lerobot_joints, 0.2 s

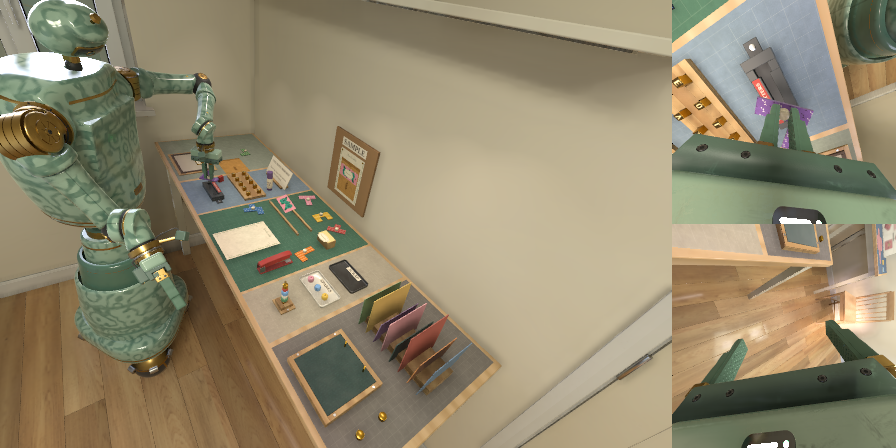R joints 25 -9 42 126 135 101 63, 437 -502 145, 56 -49 -67, 31 -63 72, 110. L joints 92 54 -110 132 96 -88 8, 338 211 80, 0 -1 -100, -99 16 0, 13. Torso joints 327. Base. Camera 671 -995 777, 17 79 -59, 98 -9 15
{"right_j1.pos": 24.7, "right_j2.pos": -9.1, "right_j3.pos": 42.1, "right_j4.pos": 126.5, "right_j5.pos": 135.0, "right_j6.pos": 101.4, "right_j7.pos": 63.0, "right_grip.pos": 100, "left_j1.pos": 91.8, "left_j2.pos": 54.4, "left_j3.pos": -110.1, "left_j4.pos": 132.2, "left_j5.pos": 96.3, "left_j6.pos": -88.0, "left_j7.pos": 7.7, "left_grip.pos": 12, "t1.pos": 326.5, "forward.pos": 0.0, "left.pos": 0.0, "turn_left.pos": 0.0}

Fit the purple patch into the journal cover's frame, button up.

{"right_j1.pos": 24.7, "right_j2.pos": -9.2, "right_j3.pos": 42.1, "right_j4.pos": 126.5, "right_j5.pos": 134.9, "right_j6.pos": 101.4, "right_j7.pos": 63.0, "right_grip.pos": 100, "left_j1.pos": 91.5, "left_j2.pos": 68.5, "left_j3.pos": -111.5, "left_j4.pos": 136.4, "left_j5.pos": 94.3, "left_j6.pos": -87.1, "left_j7.pos": 9.6, "left_grip.pos": 0, "t1.pos": 326.5, "forward.pos": -0.1, "left.pos": 0.0, "turn_left.pos": 0.0}
